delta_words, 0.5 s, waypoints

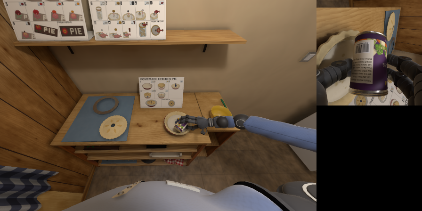R 186 709 433, -85 47 23, -47 -88 8, 59, tips 0 -41 176, 15 40 178, -15 40 178. Base. Head 0 49. Camera 836, 0 75 66, 100 1 0

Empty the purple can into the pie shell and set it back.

R right 4 up 3 away 6 tipnear 17 tipleft 16 close 15t500521494i500484497m500483496 B500500500 E500500
